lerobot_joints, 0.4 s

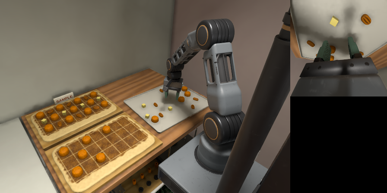R joints 24 24 113 0 43 -143, 442 -167 73, 0 0 -100, 87 50 0, 50. Torso joints 487. Base. Camera -134 545 670, 62 -55 -56, -66 -75 1
{"j1.pos": 23.5, "j2.pos": 24.1, "j3.pos": 112.7, "j4.pos": -0.2, "j5.pos": 43.4, "j6.pos": -143.3, "grip.pos": 53, "t1.pos": 487.2, "forward.pos": 0.0, "left.pos": 0.0, "turn_left.pos": 0.0}

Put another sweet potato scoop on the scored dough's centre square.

{"j1.pos": 32.6, "j2.pos": 30.0, "j3.pos": 106.2, "j4.pos": -0.6, "j5.pos": 43.9, "j6.pos": -152.0, "grip.pos": 53, "t1.pos": 487.2, "forward.pos": 0.0, "left.pos": 0.0, "turn_left.pos": 0.0}
